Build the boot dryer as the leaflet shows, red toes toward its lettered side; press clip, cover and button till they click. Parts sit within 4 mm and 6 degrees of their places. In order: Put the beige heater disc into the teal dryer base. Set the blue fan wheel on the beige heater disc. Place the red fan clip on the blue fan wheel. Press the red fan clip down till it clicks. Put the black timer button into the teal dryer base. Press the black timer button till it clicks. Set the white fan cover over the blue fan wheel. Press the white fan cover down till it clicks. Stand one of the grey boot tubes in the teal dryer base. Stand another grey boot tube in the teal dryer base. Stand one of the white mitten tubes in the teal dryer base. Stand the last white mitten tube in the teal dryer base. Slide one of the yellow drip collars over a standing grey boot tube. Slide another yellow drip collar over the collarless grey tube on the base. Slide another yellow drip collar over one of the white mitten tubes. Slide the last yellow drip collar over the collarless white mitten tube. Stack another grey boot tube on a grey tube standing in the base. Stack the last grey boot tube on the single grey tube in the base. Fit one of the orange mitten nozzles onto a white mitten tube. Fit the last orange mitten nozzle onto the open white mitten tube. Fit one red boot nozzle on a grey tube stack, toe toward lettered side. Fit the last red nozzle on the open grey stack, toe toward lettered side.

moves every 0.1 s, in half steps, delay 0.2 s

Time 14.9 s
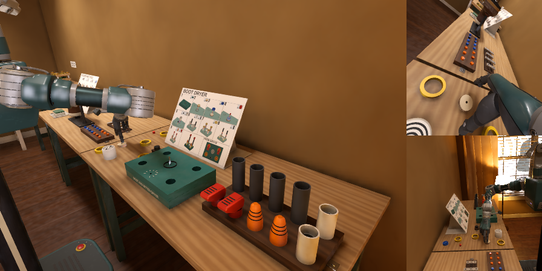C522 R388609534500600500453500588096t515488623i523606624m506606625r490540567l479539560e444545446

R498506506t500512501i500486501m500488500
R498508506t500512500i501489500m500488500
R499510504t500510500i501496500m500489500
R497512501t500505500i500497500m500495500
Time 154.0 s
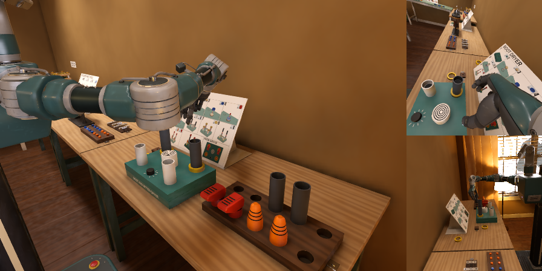C522 R480566467466593488473502596070t515504625i524589626m506589625r490539565l479539559e474527376

R456512604501526492500e509492564
R456510604501526492500
R455510601501524492500
R455512601502524492500
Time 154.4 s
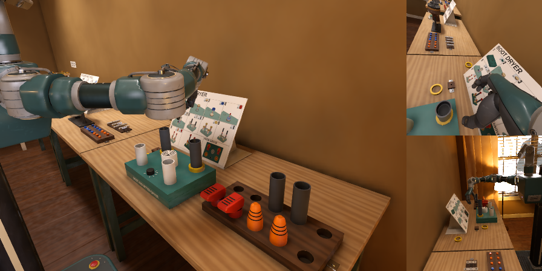C522 R471569490470595494492504600070t515504625i524589626m506589625r490540566l479539559e476526388

R457512602501526492500
R456512604501526492500e488478591
R456512604501526492500
R457510602501526492500
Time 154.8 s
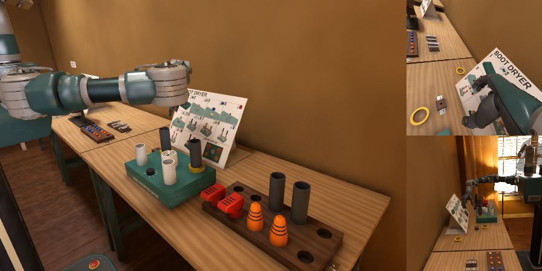C522 R462571512474597499511504599070t515504625i524589626m506589625r490540566l479539559e476524406

R457510602500526494500
R457512602500526494500
R457516602501526492500e446492604
R458526600501526492500
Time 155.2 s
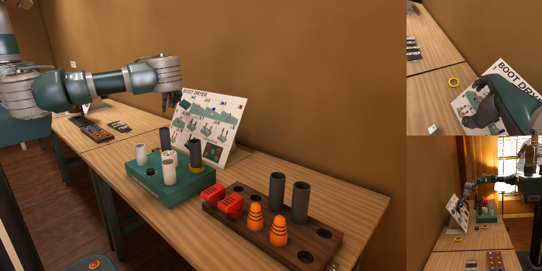C522 R452574537479598504531503595070t515504625i524589626m506589625r490540566l479539559e468520434

R460536594501524492500
R466558581500520494500
R472576567500518494500
R482592543499512496500e447582546
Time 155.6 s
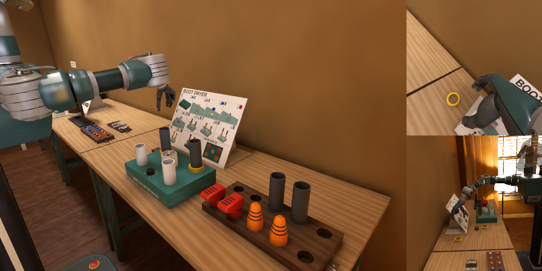C522 R444579556485599506546502589070t515504625i524589626m506589625r490540566l479539559e457521450

R491596520501506496500e464602522
R501590503e477586505
R501576496e482556503
R499556497e484538503
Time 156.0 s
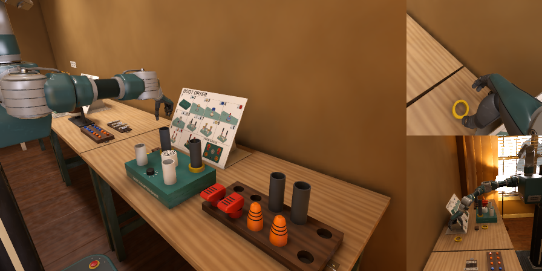C522 R440597567488599507554500584070t515504625i524589626m506589625r490540566l479539559e446536461

R499538497
R499518497500500500500
hold
R498500499
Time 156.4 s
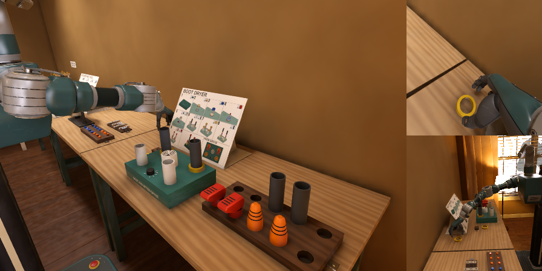C522 R440610567488599508554500584070t515504625i524589626m506589625r490540566l479539559e443545461

hold
hold
hold
hold
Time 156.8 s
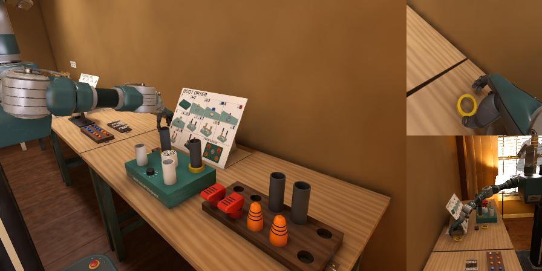C522 R440611567488599508554500584070t515504625i524589626m506589625r490540566l479539559e442545461

R499498496
hold
R501500498
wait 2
R497498497
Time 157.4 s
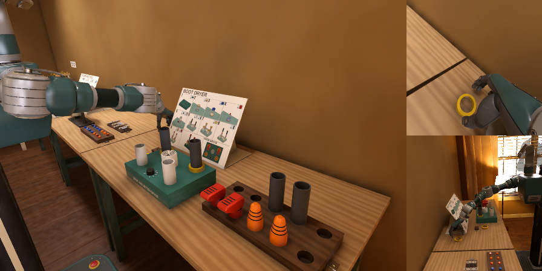C522 R440611567488599508554500584070t515504625i524589626m506589625r490540566l479539559e443545461

R497508497
R497526497e487528500
R494538498e481538500
R496536499
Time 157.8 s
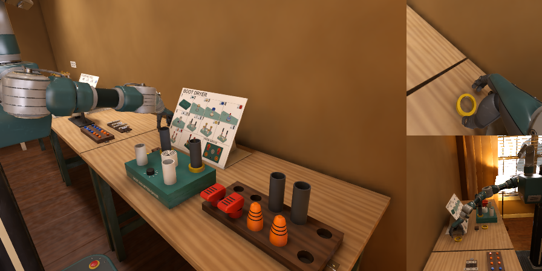C522 R440611566488599508554500584070t515504625i524589626m506589625r490540566l479539559e443546461

R498524499
R499512497
hold
hold
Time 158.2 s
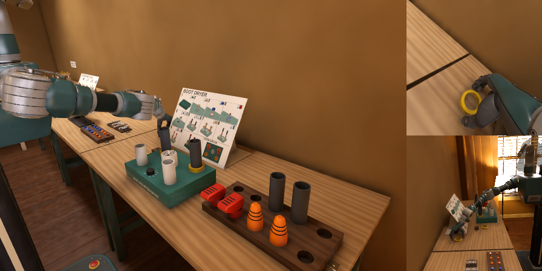C522 R440619566488599507554500584070t515504625i524589626m506589625r490540566l479539559e440552461

R498498499t500504500i499496500m500495500
R498496499
Rt500504500i500496500m500495500
Rt500504500i500496500m500495500
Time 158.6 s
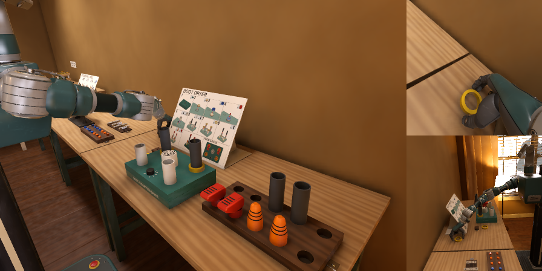C522 R440619566488599508554500584065t515506625i524587626m506587625r490540566l479539559e440552461

Rt500504500i500496500m500495500
Rt500504500i500496500m500495500
Rt500504500i500495500m500499500
R499496497t500499500i500495500
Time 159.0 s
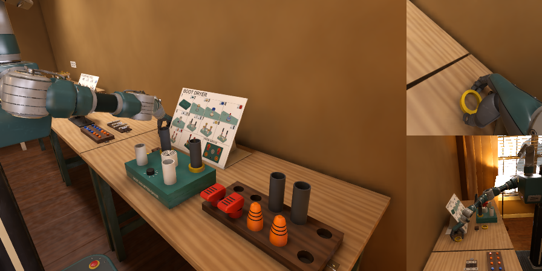C522 R440619566488599508554500584055t515511625i524581626m506580625r490540566l479539559e440552461

R499480497t500501500i500500499m500499500
R498460499t500508499i500498499m500496499r500500499
R499436497t501516498i499495499m500493498r500500497l501500497
R498418493t501519498i499492500m500491498
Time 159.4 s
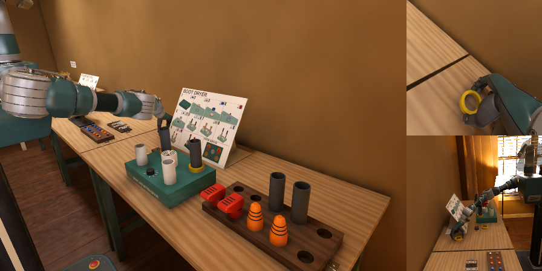C522 R440615566488599508554500584054t515511624i524580625m506580625r490540565l479539559e441550460

R497406476500494500500t501517498r500500497e543454478
R496410453500486500500t501518498i499490499m500490498r500500497l501501498e559454460
R496426425500480500500l501501498e571464436
R496446406497474501500r500500497l500500498e572476420
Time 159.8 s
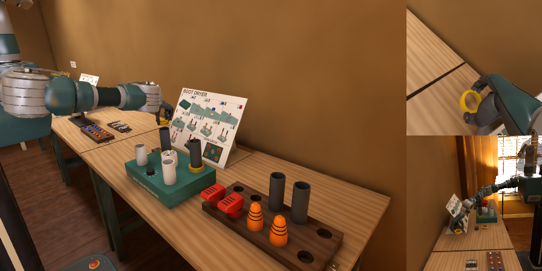C522 R439598563488599508551500586052t516513624i524580625m506579625r490540562l479539556e447543458

R496468394497470501500l500500498e566490410
R495480391499470502500r500501497l500500498e560494404
R492488388499470502500e552494401
R492488388498468499500l500501498
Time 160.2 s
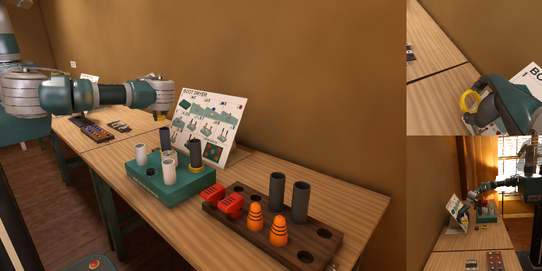C522 R439587540487599505532499595052t516512624i523579625m506579625r491540559l479540553e466537436

R493490389498468499500r499501499
R493488391497468501500
R493488389497468501500
R493488389499468502500r500501499l500501500
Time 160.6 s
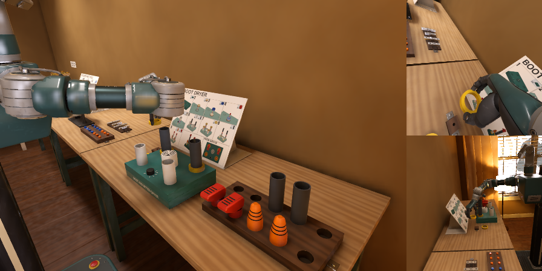C522 R438585519487599502512499599052t516512624i523579625m506579625r490542557l479541551e473536419

R491490390499468502500
R491490390497468501500e502488396
R493488391498468499500e494484400
R493488391500468500500e487484397
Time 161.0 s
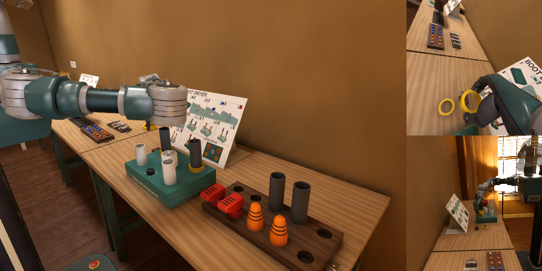C522 R437582495486599499489500599052t516512624i523579625m506579625r490542556l478542551e476535397

R492490393499470502500e480490399
R494492401497472501500
R495498417497476501500
R495506431497480501500
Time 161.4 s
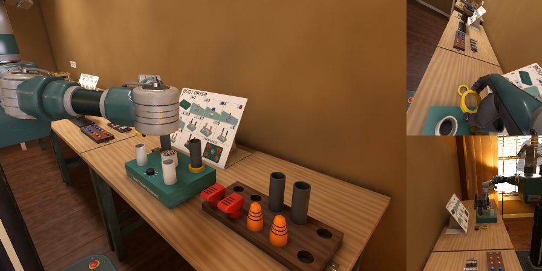C522 R436579469488599496465500594052t516512624i523579625m506579625r490542556l478542551e472531370

R496514453499486502500
R496518472500492500500
R496512486
R497504497498498499500
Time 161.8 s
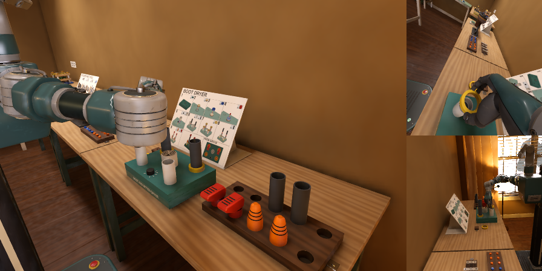C522 R436581458487599494455499589052t516512624i523579625m506579625r490542556l478542551e469531361

hold
hold
hold
hold
